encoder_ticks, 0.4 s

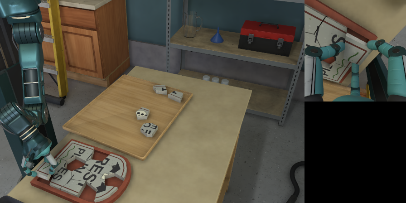R joints 57 30 106 35 -109 142, 371 -340 67, 0 1 -100, -100 -1 0, 55, tips 0 -32 151, 32 19 152, -33 19 152. Torso joints 597. Base. Camera 1062 -829 899, -36 72 -59, 90 44 -2
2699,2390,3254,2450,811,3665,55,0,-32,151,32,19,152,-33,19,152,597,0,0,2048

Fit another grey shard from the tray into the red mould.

2703,2383,3255,2446,820,3657,40,0,-27,150,15,14,147,-16,15,147,597,0,0,2048
